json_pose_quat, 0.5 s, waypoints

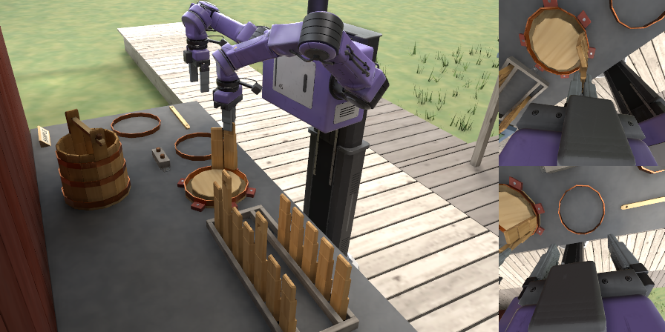R 330 -250 1053, 0 0 -100, -16 -99 0, 94. L 353 -26 991, -1 1 -100, -87 -49 0, 8. Base. Camera 1002 1007 1595, -49 -70 -52, -82 57 1
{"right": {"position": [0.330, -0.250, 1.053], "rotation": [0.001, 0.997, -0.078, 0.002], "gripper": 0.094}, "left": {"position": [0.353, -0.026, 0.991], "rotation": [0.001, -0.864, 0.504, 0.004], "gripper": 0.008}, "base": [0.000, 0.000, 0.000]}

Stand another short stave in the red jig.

{"right": {"position": [0.330, -0.249, 1.053], "rotation": [-0.006, 0.997, -0.077, -0.001]}, "left": {"position": [0.354, -0.030, 0.986], "rotation": [0.000, -0.864, 0.504, 0.002], "gripper": 0.000}, "base": [0.000, 0.000, -0.001]}
